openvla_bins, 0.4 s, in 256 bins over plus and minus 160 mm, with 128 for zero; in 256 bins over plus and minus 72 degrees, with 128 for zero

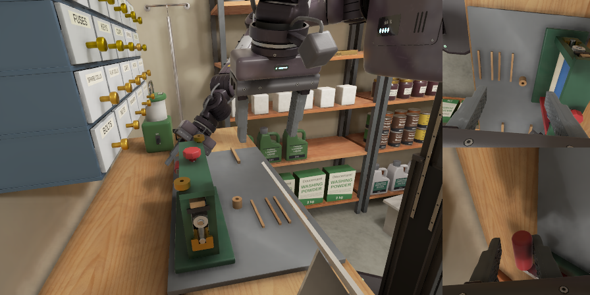R -128 52 683, -56 82 -14, 74 57 35, 36. L 72 -27 383, 2 80 60, -99 12 -12, 70. Base. Camera 371, -7 -92 -38

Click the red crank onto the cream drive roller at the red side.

128 129 129 128 128 128 84 128 128 128 128 128 128 163 128 128 128
